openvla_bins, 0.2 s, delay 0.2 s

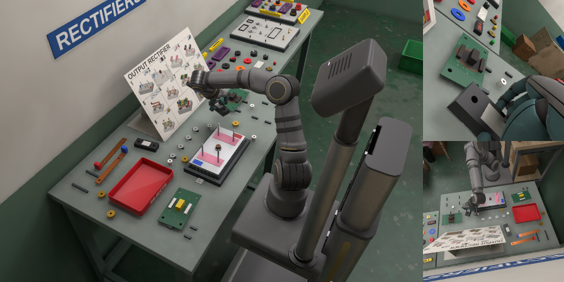R 32 -133 1475, -1 70 71, 78 -44 44, 18, tips 14 17 91, 14 59 92, 6 37 56. Base. Camera 1032, 0 -71 -71

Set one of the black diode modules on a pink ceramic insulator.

135 141 104 128 114 113 11 128 128 128 128 128 128 128 128 128 128 128 128
